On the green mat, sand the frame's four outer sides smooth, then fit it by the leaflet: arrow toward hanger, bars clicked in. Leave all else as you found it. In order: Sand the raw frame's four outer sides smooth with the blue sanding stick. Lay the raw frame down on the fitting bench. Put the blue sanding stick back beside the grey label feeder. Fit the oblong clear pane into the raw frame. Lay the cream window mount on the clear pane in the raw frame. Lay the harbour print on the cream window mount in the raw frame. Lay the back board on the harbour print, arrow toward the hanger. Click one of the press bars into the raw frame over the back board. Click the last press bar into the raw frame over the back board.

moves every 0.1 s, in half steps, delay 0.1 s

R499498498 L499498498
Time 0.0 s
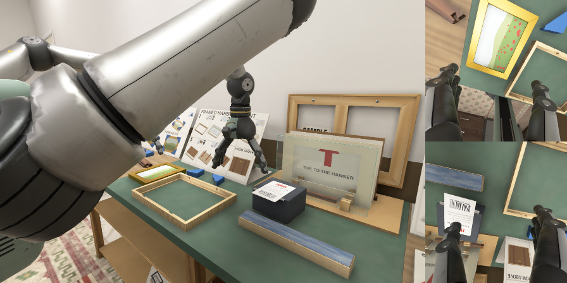C514 R523558402500600500411501546126t500425645i523574647m500574647r477574647e525473329 L435560460500600500589500455126t500576645i523426647m500426647r477426647e370474422

R498496499 L499496498
R498488499e498492506 L498490499e506494502
R498480499e498482506 L496480499e504484501
R497472497e498474506 L497472497e504476501
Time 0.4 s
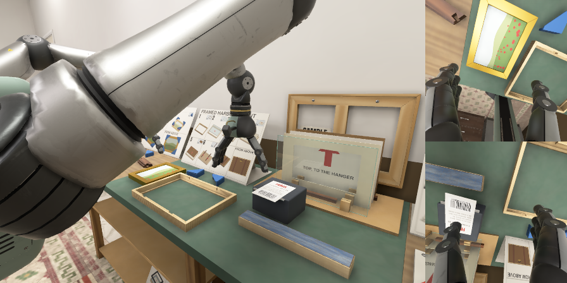C514 R523556402500600500411500546126t500425645i523574647m500574647r477574647e525473329 L435558460500600500589500455126t500576645i523426647m500426647r477426647e370473422

R497464497e498468506 L497464497e506468502
R498454499e498460506 L499456498e506462500
R498448499e496456505 L498450499e507458498
R499448498e496456505 L498448499e507458498
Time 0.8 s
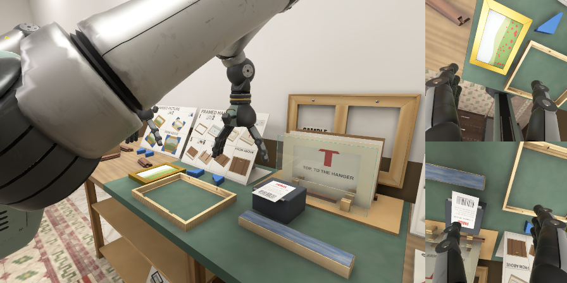C514 R523548402500600500411500546126t500425645i523574647m500574647r477574647e525465329 L435550460500600500589500455126t500576645i523426647m500426647r477426647e370466422

R499452498e496458505 L499450498e506458500
R497456497e498460508 L499458498e506462500
R496458499e498462508 L499460498e506462500
R498458499e498462508 L496458499e506462500
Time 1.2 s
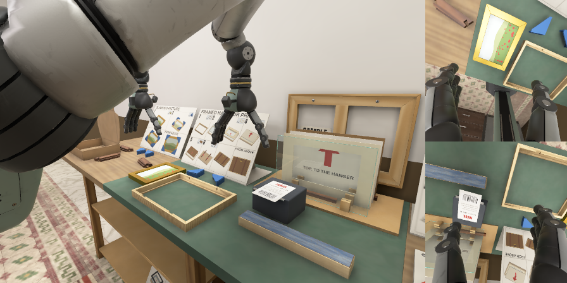C514 R523538402500600500411500546126t500425645i523574647m500574647r477574647e524455329 L435540460500600500589500455126t500576645i523426647m500426647r477426647e370456422

R499460498e498462506 L496458499e506464502
R499458498e498462506 L499458498e506464502
R499458498e498462506 L499460498e506462502
R496456499e498460508 L499458498e506462500
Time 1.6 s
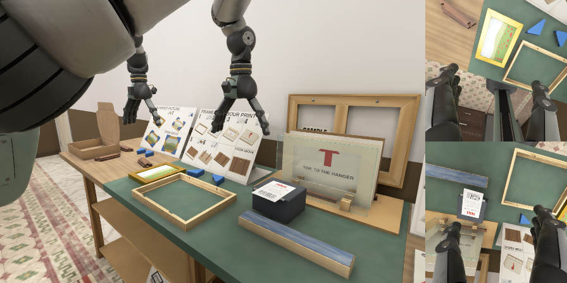C514 R523529402500600500411500546126t500425645i523574647m500574647r477574647e524446328 L435531460500600500589500455126t500576645i523426647m500426647r477426647e370447422

R497458497e498462508 L496458499e506464502
R499456498e498460506 L496456499e506462500
R498458499e498462508 L499460498e506462502
R498458499e498460508 L499458498e506462500
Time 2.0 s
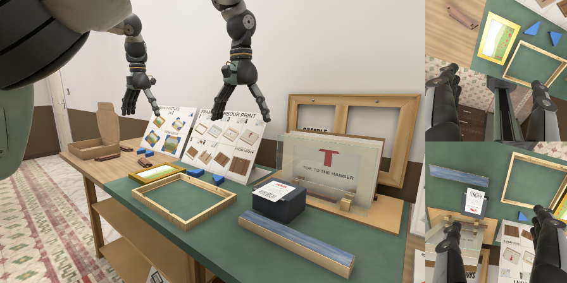C514 R523519402500600500411500546126t500425645i523574647m500574647r477574647e524437328 L435521460500600500589500455126t500576645i523426647m500426647r477426647e370438422

R497458497e498460508 L499458498e506462500
R497456497e498460506 L496456499e506462500
R499456498e498460508 L497456497e506462502
R498458499e498460508 L497458497e506462502
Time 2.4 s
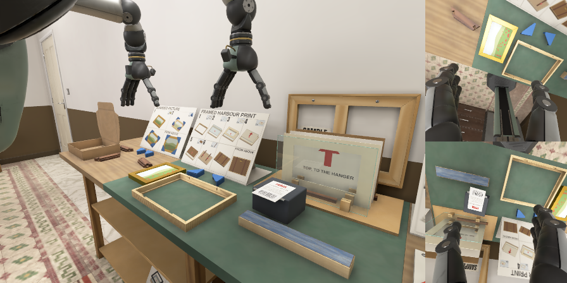C514 R523510402500600500411500546126t500425645i523574647m500574647r477574647e524428328 L435512460500600500589500455126t500576645i523426647m500426647r477426647e370429421

R496458499e498462508 L499460498e508464502
R497456497e498460508 L498458499e508462500
R499456498e498460506 L498456499e506460500
R499458498e498460508 L497456497e506460500
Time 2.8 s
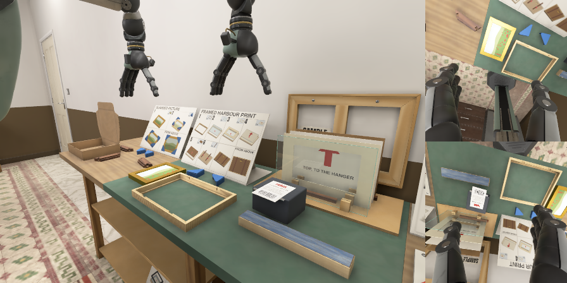C514 R523501402500600500411501546126t500425645i523574647m500574647r477574647e524419328 L435503460500600500589500455126t500576645i523426647m500426647r477426647e370419422

R497460497e498462508 L497460497e506464502
R496464499e500464508 L497466497e505466504
R498472499e502470509 L498472499e507472504
R498482499e500480508 L498482499e508484502
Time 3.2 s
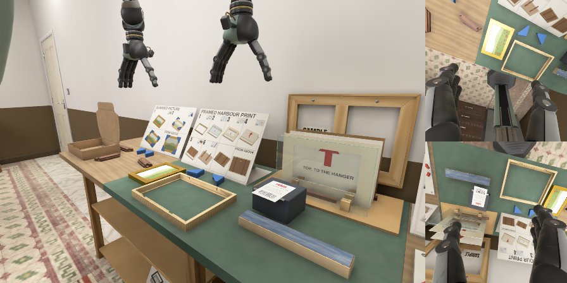C514 R523493402500600500411500546126t500425645i523574647m500574647r477574647e525410328 L435495460500600500589500455126t500576645i523426647m500426647r477426647e370410422

R498490499
L497496497
hold
hold
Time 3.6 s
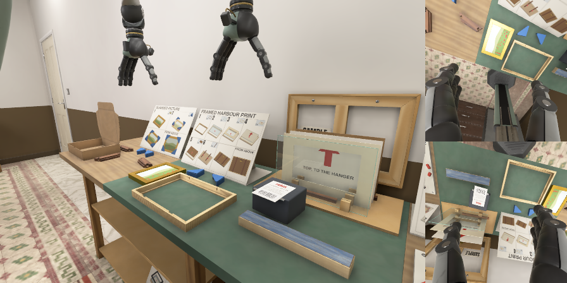C514 R523492402500600500411500546126t500425645i523574647m500574647r477574647e525407329 L435494460500600500589500455126t500576645i523426647m500426647r477426647e370408422

hold
hold
B499496502
R499498498 B498487506
B497476511
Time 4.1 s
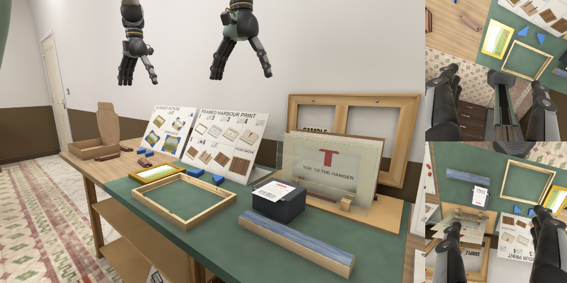C514 R523492402500600500411501546126t500425645i523574647m500574647r477574647e525407329 L435494460500600500589500455126t500576645i523426647m500426647r477426647e370408422

B495465516
B494456520
B493449523
B493444526
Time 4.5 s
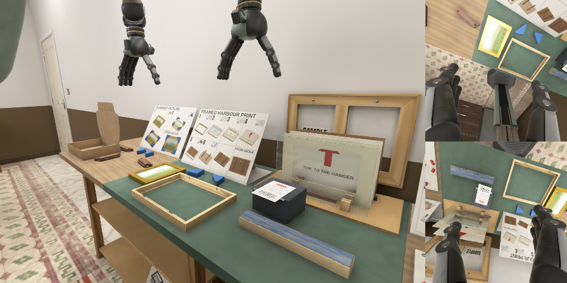C514 R530492400501600500409501542126t500425645i523574647m500574647r477574647e536407326 L439494453500600500591500459126t500576645i523426647m500426647r477426647e377408412

B492440528
B492439528
B492440528
B493443526
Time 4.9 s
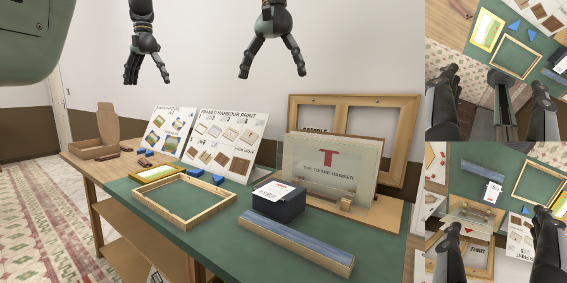C514 R545492396500600500406501534126t500425645i523574647m500574647r477574647e555407323 L449494441500600500594500467126t500576645i523426647m500426647r477426647e390408395

B493447524
B494454521
B495462518
B496472514
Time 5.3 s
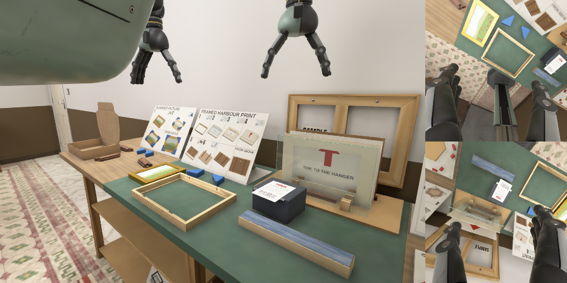C514 R558492393500600500404500527126t500425645i523574647m500574647r477574647e574407322 L460493431499600500597501474126t500576645i523426647m500426647r477426647e403408381

B497482509
B499492503
hold
hold
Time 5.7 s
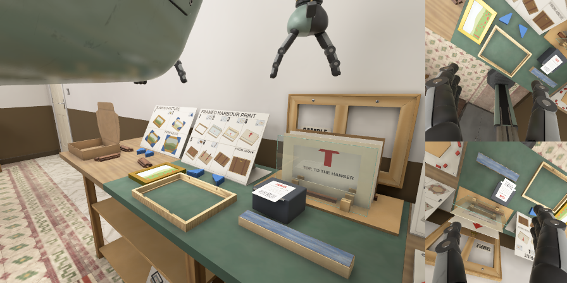C514 R562492393500600500403500524126t500425645i523574647m500574647r477574647e580407322 L463494428500600500597500477126t500576645i523426647m500426647r477426647e408408376

hold
hold
hold
Lt500501499i500499499m500499499r500499499
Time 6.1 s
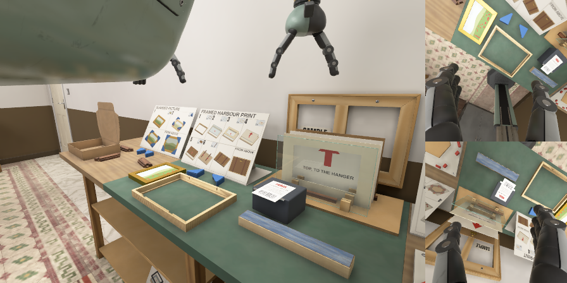C514 R562492393501600500403501524126t500425645i523574647m500574647r477574647e580407321 L462494428500600500597500477126t500576645i523426647m500426647r477426647e408408376

Lt500508495i500492496m500492496r500492496
Lt500517489i500482490m500482490r500482490
Lt500523483i500477486m500477486r500477486
Lt500520484i500480486m500479486r500479486
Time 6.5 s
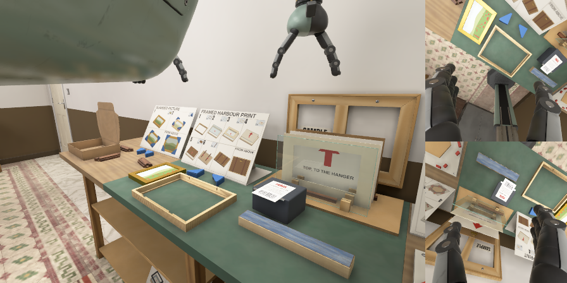C514 R562492393500600500403500524126t500425645i523574647m500574647r477574647e580407321 L463494428500600500597500477126t500582641i523418643m500418643r477418643e408408376

hold
Li500494495
hold
Lm500500499r500500499
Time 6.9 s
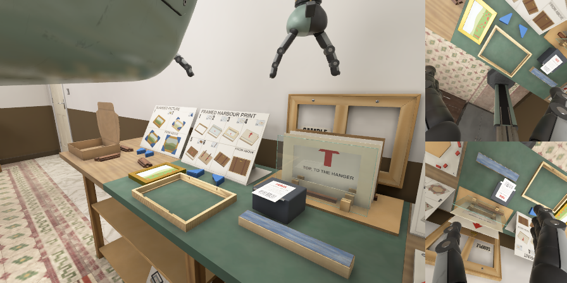C514 R562492393500600500403500524126t500425645i523574647m500574647r477574647e580407321 L462494428500600500597500477126t500601626i523399629m500398629r477398629e408408376

R495506494500496500500t500501500 L499508498500496500500t500500501i500501501
R493522488500490500500t500507502i500497501m500497501r500497501 L502528494500490500500t500497503i500502502m500502501r500502501
R490544478500484500500t500502500i500498500m500498500r500498500 L507554490500480500500t500498502i500503502m500503502r500503502
R486566469500476500500t500503500i500496500m500496500r500496500 L514578487500470500500t500496503i500501501
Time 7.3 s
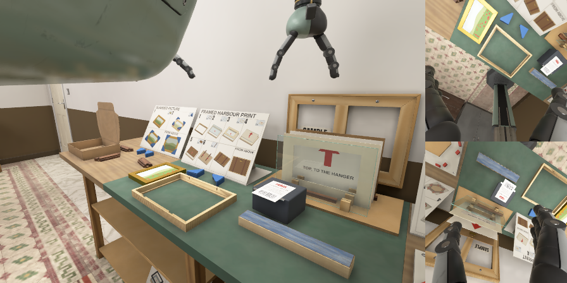C514 R562494392501600500402501521126t500427646i523573647m500573647r477573647e581408321 L463497428500600500598500480126t500601626i523399630m500399630r477399630e408409377

R484582462500468500500t500502499i500496499m500496499r500496499 L519596485500464500500t500490507i500504503m500505504r500505504
R483592458500464500500t500503499i500496499m500496499r500496499 L520606483500460500500t500497503i500502501m500503502r500503502
R482596455501464502500t500505500i500495500m500495500r500495500e530554503 L520610483500458500500t500497503i500505502m500505502r500505502
R482598455501462502500t500507500i500495500m500495500r500495500e532568505 L520614483500456500500t500497503m500504502r500504502
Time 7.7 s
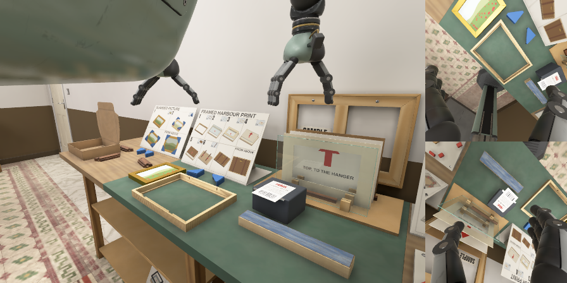C514 R559511385501600500400501498119t500431645i523567647m500567647r477567647e587415320 L467517425499600500600501506126t500595631i523403632m500403633r477403633e409422384

R482598455502462501500t500510500i500493500m500493500r500493500e527572508 L520614483502458501500t500496504i500506503m500505502r500505502
R482596455500464500500t500508499i500495500m500495500r500495500e522570509 L520612483502458501500t500495504i500505504m500505504r500505504
R480596455500462500500t500507499i500494500m500494500r500494500e518572509 L520612481500458500500t500494504i500505504m500505504r500505504
R480598455502462501500t500506499i500495500m500495500r500495500e515570506 L518612482500458500500t500493505i500505504m500505504r500505504
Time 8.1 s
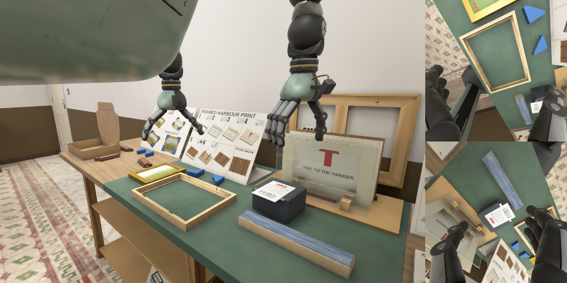C514 R555534375500600500405500470102t500440645i523560647m500560647r477560647e594430321 L472542422499600499592501538126t500592634i523409635m500409635r477409635e414439388

R481596457502464501500t500506500i500493500m500493500r500493500e513572504 L519606485502460501500i500507504m500506504r500506504
R481596457500462500500t500506500i500491500m500491500r500491500e508578507 L517598484502462501500t500495503i500506504m500506504r500506504
R483590460500464500500t500507500i500490500m500490500r500490500e502566509 L514576487501470498500t500494504i500505504m500506504r500506504
R484580462502470501500t500507500i500495500m500495500r500495500e503560503 L507554490501480498500i500504503m500505503r500505503
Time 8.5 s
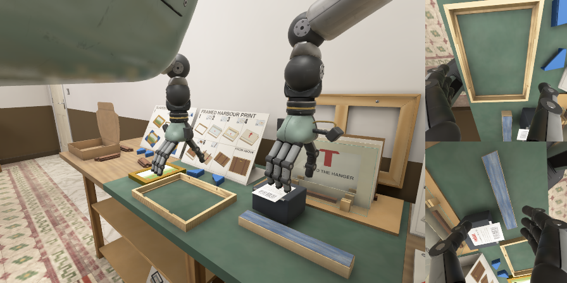C514 R552556366500600500418500443088t500446645i523552647m500552647r477552647e597446322 L476566419498600499576502565126t500586639i523415640m500415640r477415640e421456389

R486562469502476501500t500506500i500495500m500495500r500495500 L502530494502488501500t500499501i500502501m500502501r500502501
R490544478500482500500t500506500i500495500m500495500r500495500 L499512496t500490504i500507503m500506503r500506503
R493526488500490500500t500499500i500499500m500499500r500499500 Lt500499500i500502501m500501500r500501500
R496510493500496500500t500506500i500494500m500494500r500494500 Lt500496502i500502501m500501501r500501501
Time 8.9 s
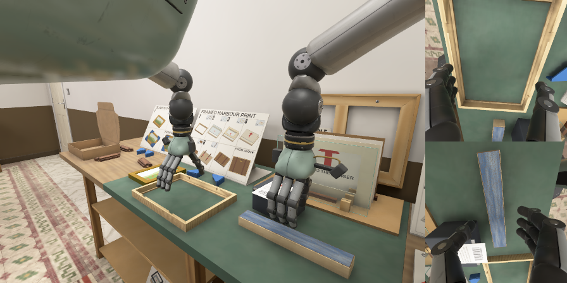C514 R549571360500600500430500428074t500453645i523545647m500545647r477545647e597456323 L478575418498600499569502573126t500581642i523420643m500420643r477420643e423463388

Rt500498500i500499500m500499500r500499500 Lt500492504i500504502m500503502r500503502
Rt500501500i500498500m500498500r500498500 Lt500484506i500508503m500508503r500508503
Rt500506500i500497500m500497500r500497500 Lt500504498i500499499m500499499r500499499
Rt500517498i500491499m500491499r500491499 Li500496498m500496498r500496498
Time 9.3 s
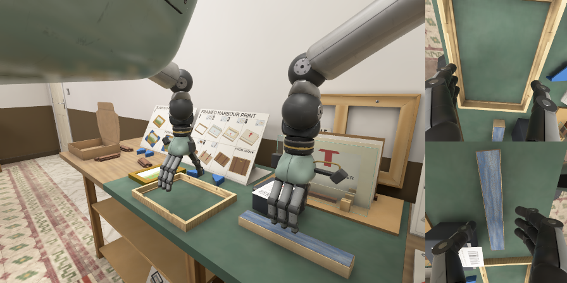C514 R549572359500600500432500427070t500454645i523542647m500542647r477542647e596457323 L478575418498600499569502572126t500572646i523425645m500425645r477425645e423463388

Rt500501500i500501500m500501500r500501500 L497498497m500495498r500495498
R494496498i500503500m500503500r500503500 L495496496
Li500499500
R496496499
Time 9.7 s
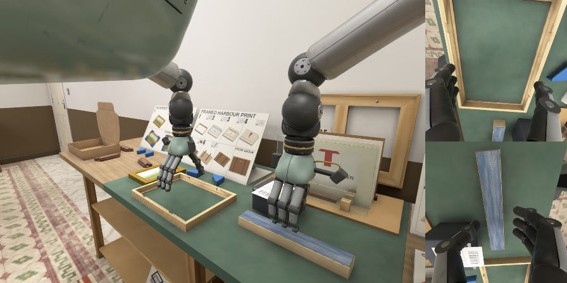C514 R549572359500600500431500427062t500460645i523540646m500540646r477540646e596457323 L478574418498600499569502572126t500580642i523422644m500421644r477421644e423462388

hold
hold
R499514504 L493512502
R498530508 L488528507499500498500
